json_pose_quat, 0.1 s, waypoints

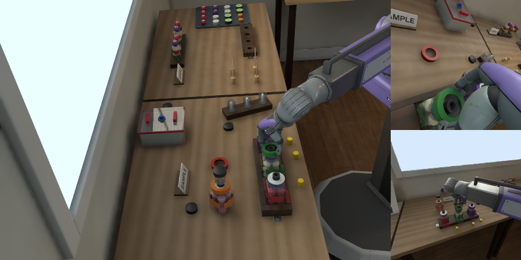R 627 144 131, -8 12 -99, 26 -96 -13, 50, tips 17 14 122, 23 79 123, 6 78 123, -8 29 64, -17 31 57. Base. Camera 1130 1054 1071, -21 -74 -64, -93 34 -9
{"arm": {"position": [0.627, 0.144, 0.131], "rotation": [0.064, -0.988, -0.134, 0.030], "gripper": 0.050, "thumb": [0.017, 0.014, 0.122], "index": [0.023, 0.079, 0.123], "middle": [0.006, 0.078, 0.123], "ring": [-0.008, 0.029, 0.064], "little": [-0.017, 0.031, 0.057]}, "base": [0.000, 0.000, 0.000]}

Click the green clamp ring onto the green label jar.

{"arm": {"position": [0.627, 0.146, 0.124], "rotation": [0.012, -0.991, -0.133, 0.022], "gripper": 0.036, "thumb": [0.017, 0.043, 0.114], "index": [0.022, 0.061, 0.120], "middle": [0.006, 0.061, 0.118], "ring": [-0.008, 0.029, 0.063]}, "base": [0.000, -0.001, 0.000]}
